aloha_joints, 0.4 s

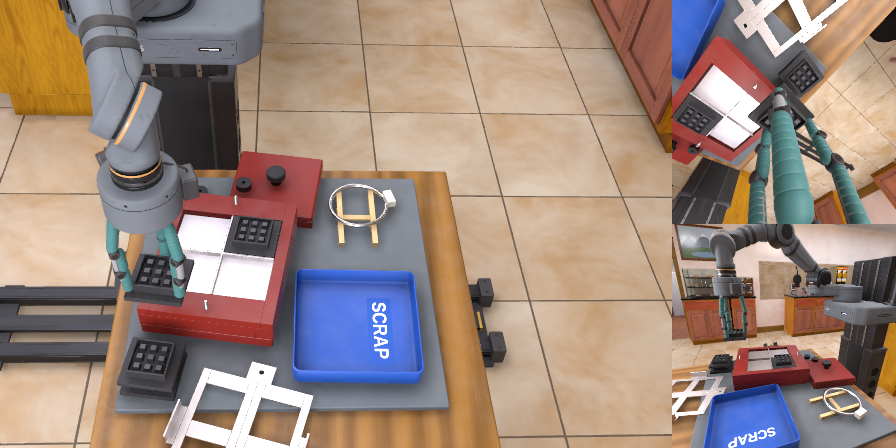R joints 26 -43 48 66 -22 78 -87, 643 61 1029, -1 0 -100, 99 -15 -1, 69. Torso joints 845. Base. Camera 1354 246 1895, -68 6 -73, 4 100 5
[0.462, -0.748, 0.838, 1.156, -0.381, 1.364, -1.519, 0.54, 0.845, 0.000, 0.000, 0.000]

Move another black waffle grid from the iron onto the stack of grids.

[0.284, -0.462, 1.100, 0.816, -0.417, 1.447, -1.654, 0.46, 0.845, 0.000, 0.000, 0.000]
